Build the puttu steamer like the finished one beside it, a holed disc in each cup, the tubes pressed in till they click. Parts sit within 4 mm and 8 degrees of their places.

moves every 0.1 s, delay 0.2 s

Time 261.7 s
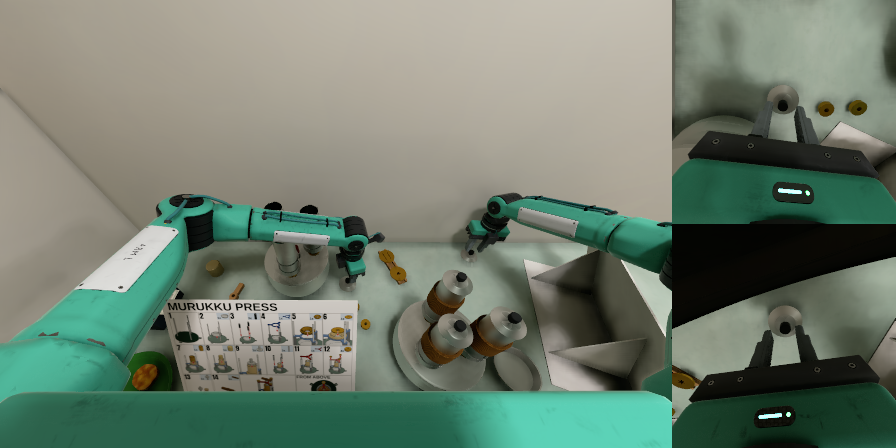C547 R623671377499600500599501489033e638574296 L508669348501600502528501404033e419588332 E500547

hold
L498502499499500500500
L499499499500500500500
Le504491503
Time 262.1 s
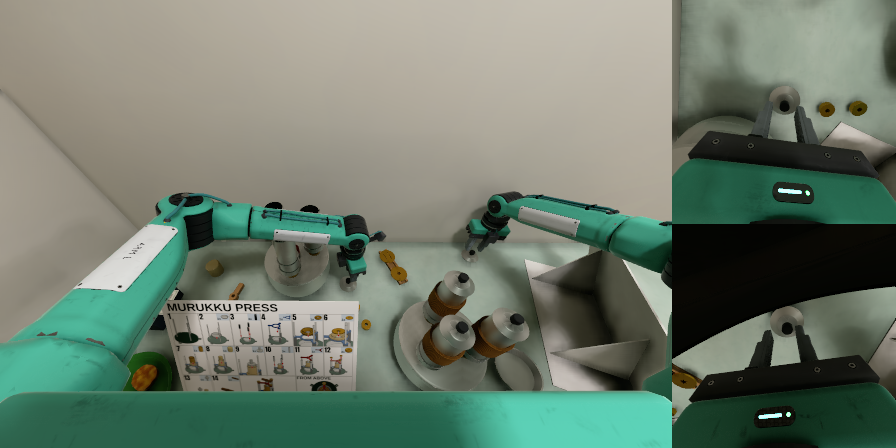C547 R623670376500600500599500490033e639574294 L509667348501600502528502404033e420587331 E500547

L499501499e507484505
Le506484504
Le505488503
hold
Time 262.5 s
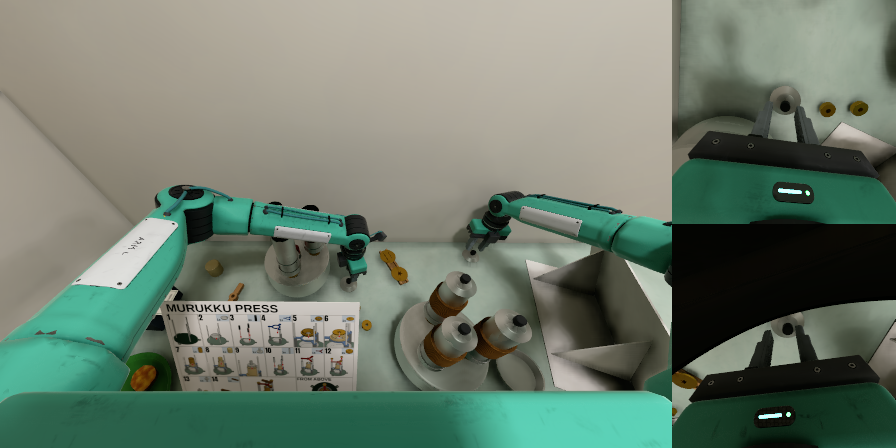C547 R624670375500600500599500489033e640573293 L509667347501600502528502404033e422581332 E500547

hold
hold
L499499499
hold
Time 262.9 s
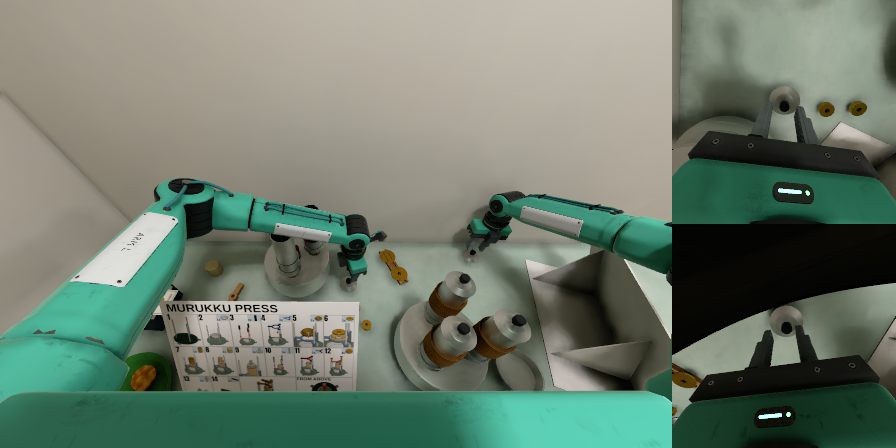C547 R624670375500600500599500489033e640573293 L509667347501600502528502404033e422580333 E500547

hold
hold
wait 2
L499494499
L499486499
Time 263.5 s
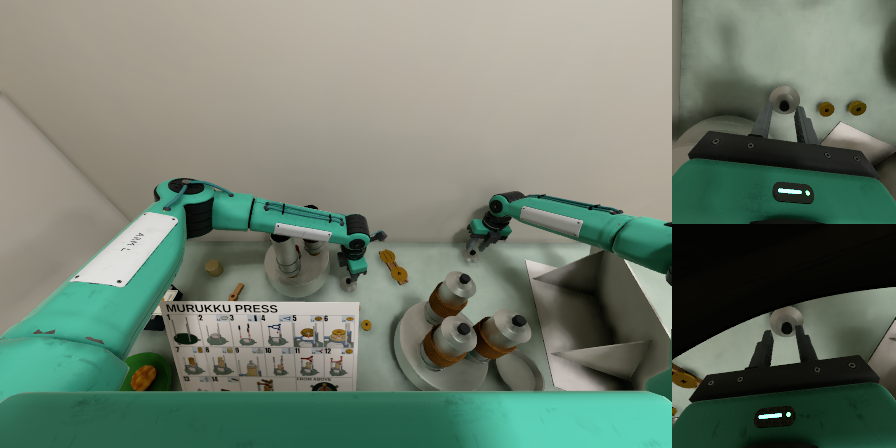C547 R624670375500600500599500489033e640573293 L509666347501600502528502404033e422580332 E500547

L499475499
L499467499
L499472500
L499482499
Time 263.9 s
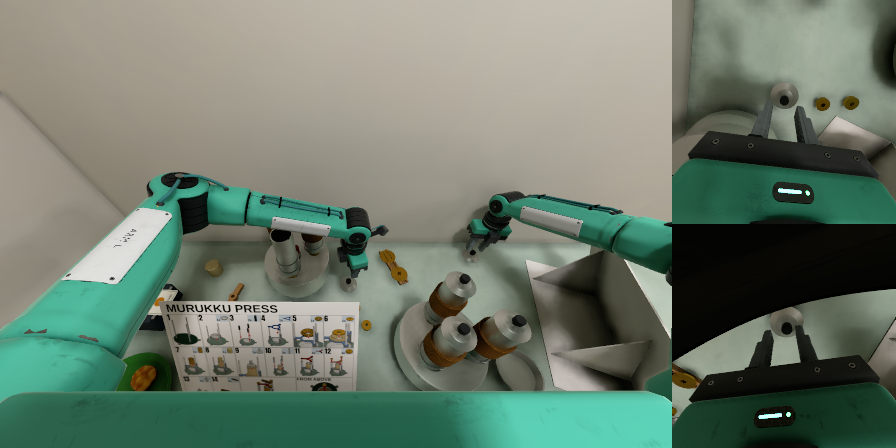C547 R624670375500600500599500489033e640573293 L509658347501600502528502404033e421576333 E500547

L499491499
hold
hold
hold
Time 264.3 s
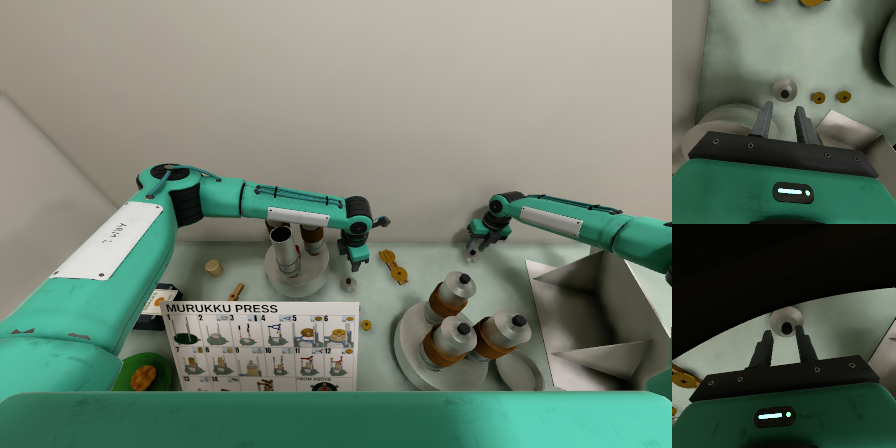C547 R624670375500600500599500489033e640573293 L509652347501600502528502404033e420572333 E500547

hold
hold
hold
L497500499
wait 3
R501505498
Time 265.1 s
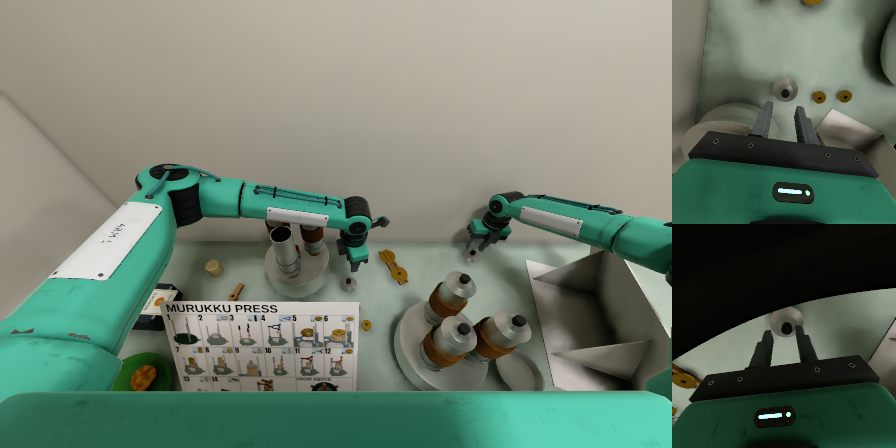C547 R624670375500600500599500489033e640573293 L509652347501600502528502404033e419572333 E500547

R503511497
R502513497
R500512498
R499507499
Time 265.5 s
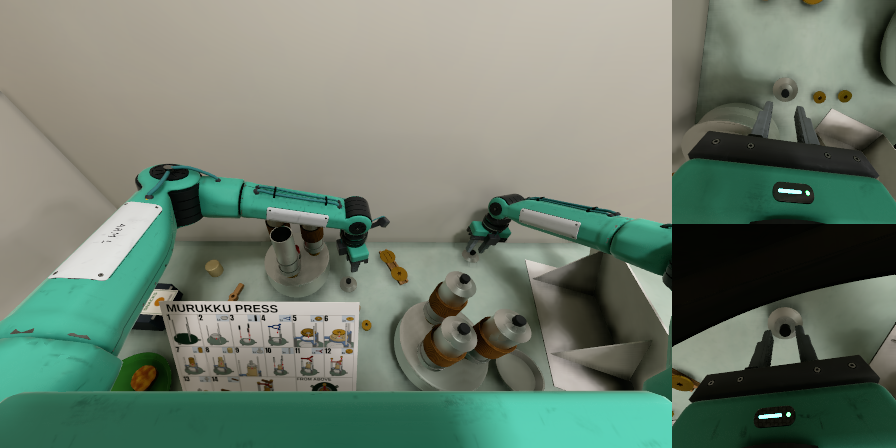C547 R625673375500600500599500489033e640575293 L509652347501600502528502404033e419572333 E500547

hold
hold
hold
hold
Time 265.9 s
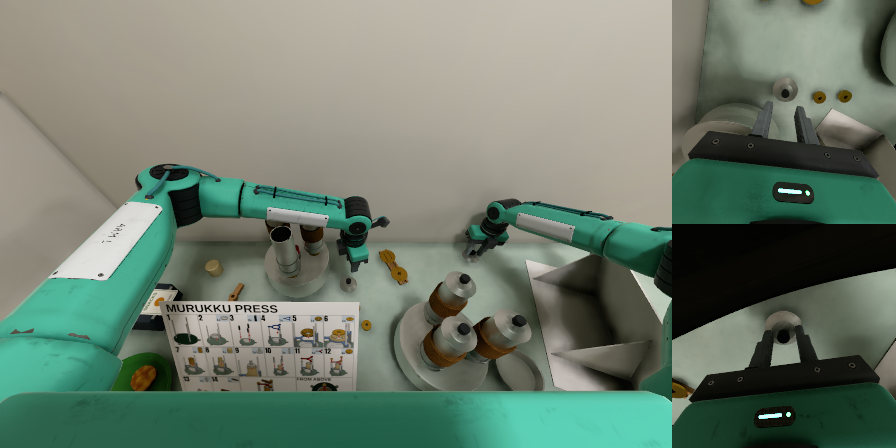C547 R625676375500600500599500489033e639576294 L509652347501600502528502404033e419572333 E500547

hold
R500499497
hold
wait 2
R499499499500500500467
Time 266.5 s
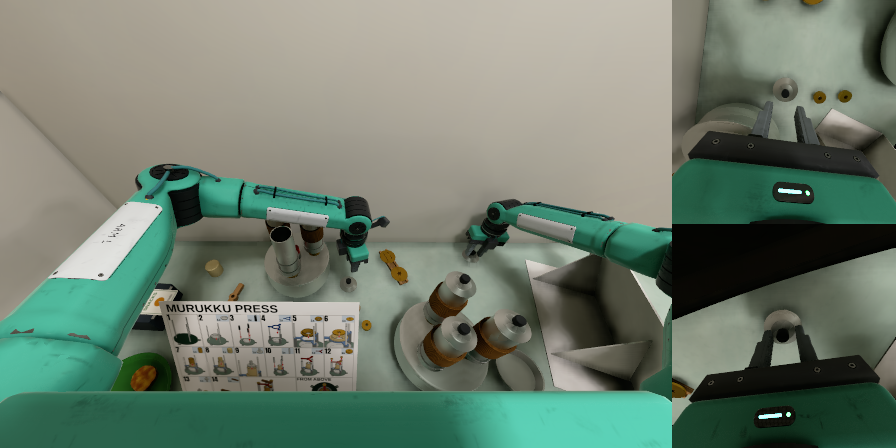C547 R625676374500600500599500489033e639576293 L509652347501600502528502404033e419572333 E500547

hold
hold
hold
R499496499 L499498499e503496501
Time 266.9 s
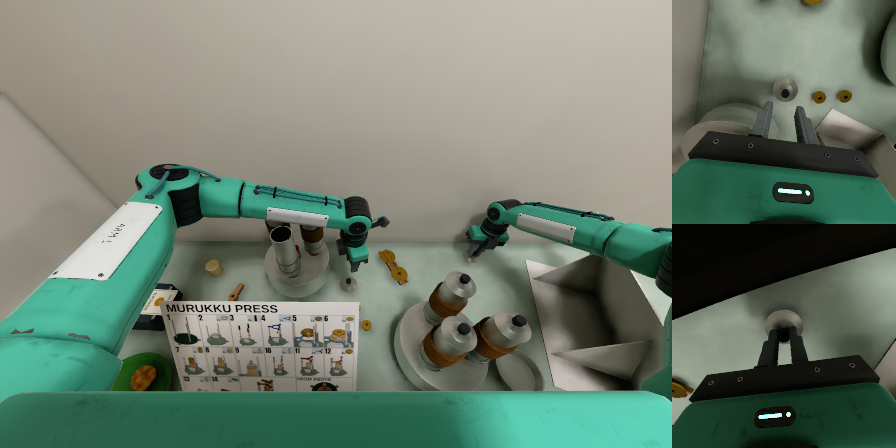C547 R625677374499600500599501489016e639576293 L509652347501600502528502404033e419572333 E500547

R499489499 L499494499500499500500e502494501
R500478499 L499487499500496500500
R500464499 L499478499500494500500
R498455498 L498470498500492500500
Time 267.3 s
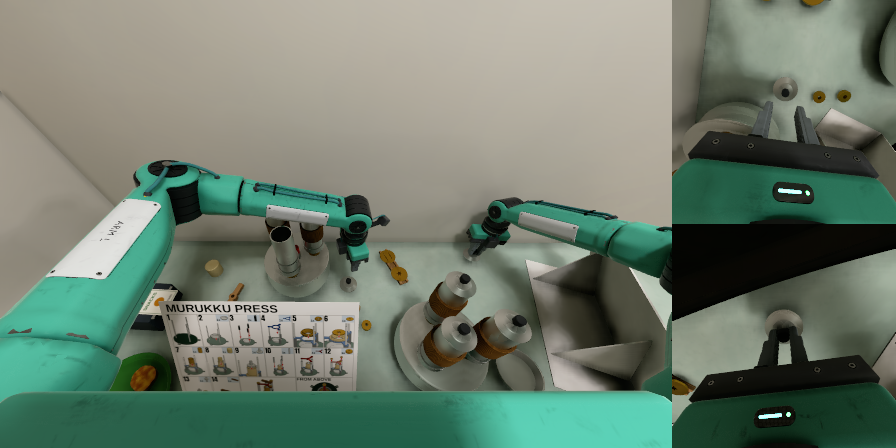C547 R625672374499600500599501489016e640574292 L509649347501600502530502405033e419570333 E500547

R496448499e506480495 L498462499500490500500
R489450499500499500500e504481497 L498459499500489500500
R475457498e501485500 L498458499500488500500
R462465497500498500500e497488506 L495458499500488500500
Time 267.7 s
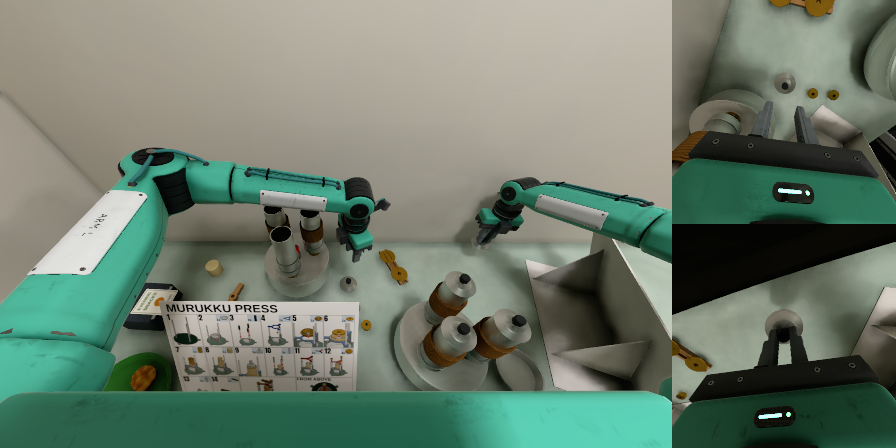C547 R623651374499600500600501490016e644565288 L509633347501600502544502410033e417562334 E500547

R454471497e494490510 L491459499500488500500
R450475497499498500500e491493515 L485461498500489500500
R449478497499498500500e489494517 L479464498500489500500
R449479497500498500500 L473468498499488500500
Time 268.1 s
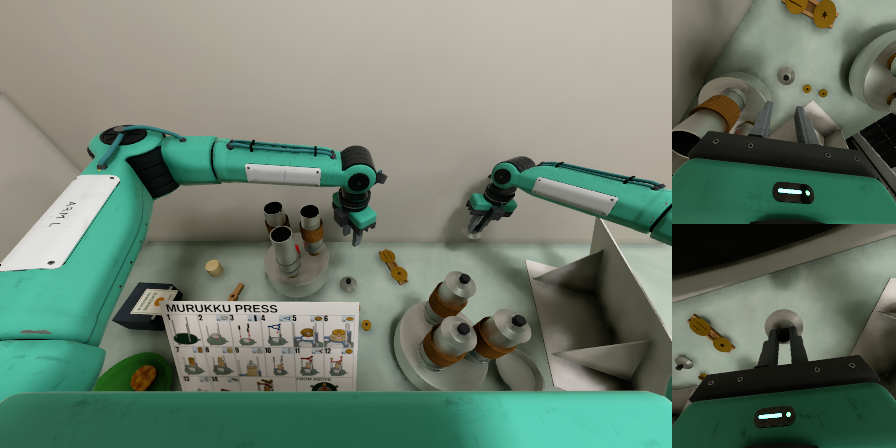C547 R605638373500600500600500493016e642561291 L505616347500600503559502420033e413552332 E500547

R450480496500498500500 L467474498499488500500
R449480496500498500500e484493520 L463480497500489500500
R449479497500498500500e481490522 L460487497500489500500e464492485
R449479497500498500500e479489523 L458492497500488500500
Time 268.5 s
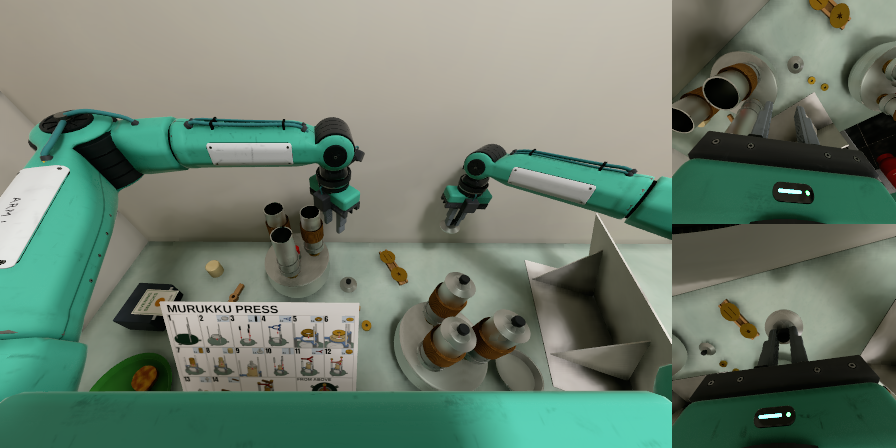C547 R585631372500600500600500495016e639559296 L494605346500600502571501430033e404547329 E500547

R449479497500498500500 L458496497499488500500
R450480496500497500500 L457499497499488500500
R450479497 L457499498500488500500
R450480496500498500500 L458500497500489500500
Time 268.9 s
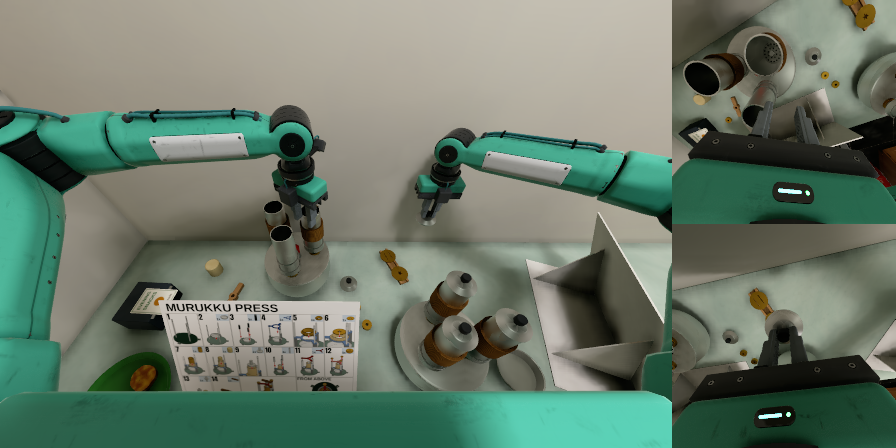C547 R560620371500600500600500499016e628553308 L473601345501600501584500446033e384544319 E500547

R449480497500498500500e469489524 L458500497500489500500e468500476
R449480497500498501500e468488522 L458500497500488500500
R450479497500498501500e466489521 L458500497500488500500
R451480496500498500500 L458502497499488501500
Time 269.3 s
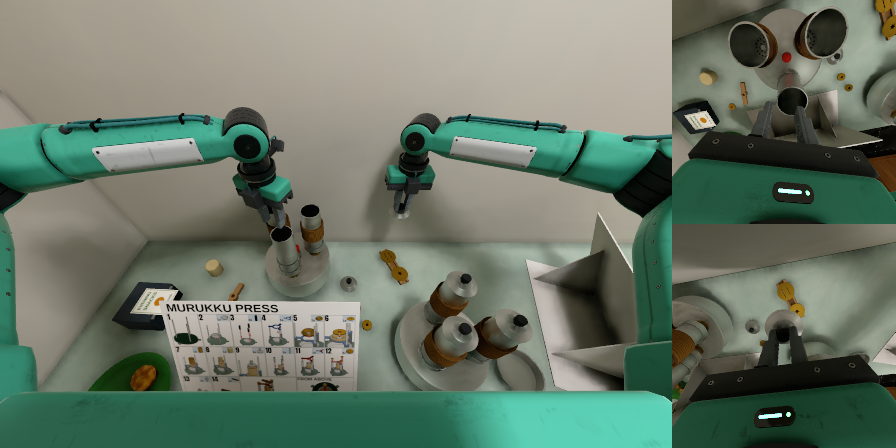C547 R541613370500600500600500502016e618550315 L457602344501600502592500460033e372546311 E500547

R450480497501498500500 L459506497499488501500
R451480497501498500500 L462511498500489500500
R451480497500498500500e459489515 L464517498500489500500
R451480496500498500500e457488513 L468523497500488500500
